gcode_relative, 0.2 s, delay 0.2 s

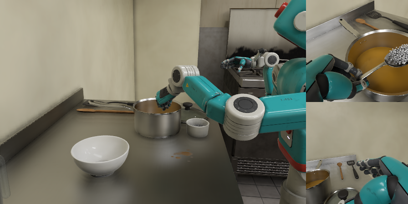R 210 -289 205, 67 61 -41, 73 -62 28, 63, tips 10 -8 81, 14 69 82, 3 70 83, -8 70 80, -19 69 68. L 442 -53 123, -17 -57 -80, -99 11 13, 0, tips 11 -26 82, 13 -33 81, 3 -23 59, -7 -27 71, -12 -22 41. Camera 396 754 396, 11 -94 -31, -99 -11 0

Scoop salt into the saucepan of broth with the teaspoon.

T2 G91 G1 X4.8 Y-0.2 Z3.0 A5.2 B-3.3 C1.1 S0.0
